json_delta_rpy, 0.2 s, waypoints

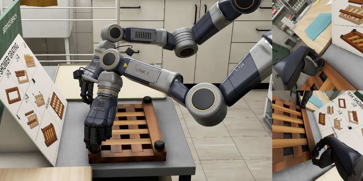R 606 -153 931, 0 0 -100, 65 76 0, 35, tips 15 22 124, 24 72 125, 6 72 125, -10 40 66, -22 39 59. L 601 155 933, 0 1 -100, -37 -93 -1, 19, tips 14 -30 124, 21 -66 125, 4 -60 125, -10 -43 56, -22 -42 51. Base. Camera 580 1158 1545, -8 -91 -41, -100 8 2

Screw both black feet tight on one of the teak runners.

{"right": {"position": {"x": -0.1, "y": 0.0, "z": -0.2}, "rotation": {"roll": 0.0, "pitch": 0.0, "yaw": -0.1}, "grip": 0.14, "thumb": {"thumb_x": 0.0, "thumb_y": 12.0, "thumb_z": 0.0}, "index": {"index_x": 0.0, "index_y": -12.0, "index_z": 0.0}, "middle": {"middle_x": 0.0, "middle_y": -12.0, "middle_z": 0.0}, "ring": {"ring_x": 0.0, "ring_y": 0.1, "ring_z": -0.8}, "little": {"little_x": 0.2, "little_y": 0.1, "little_z": 0.3}}, "left": {"position": {"x": -0.1, "y": -0.3, "z": 0.1}, "rotation": {"roll": -0.1, "pitch": 0.0, "yaw": 0.0}, "grip": 0.04, "thumb": {"thumb_x": 4.4, "thumb_y": -37.9, "thumb_z": -18.0}, "index": {"index_x": -1.6, "index_y": 24.2, "index_z": -9.8}, "middle": {"middle_x": 1.0, "middle_y": 15.1, "middle_z": -7.1}, "ring": {"ring_x": -0.1, "ring_y": -0.2, "ring_z": -0.3}, "little": {"little_x": 0.4, "little_y": 0.0, "little_z": 0.0}}}
